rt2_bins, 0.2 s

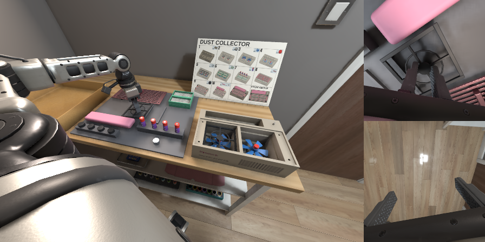R 398 -479 1091, 0 0 -100, 77 64 0, 110. L 347 504 857, 3 -7 -100, 37 93 -5, 24. Base. Head 37 44. Camera 105 50 1223, 57 44 -69, 61 -79 0

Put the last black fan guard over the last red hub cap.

0 128 128 128 128 128 128 0 132 111 151 129 128 127 225 128 128 128 128 128
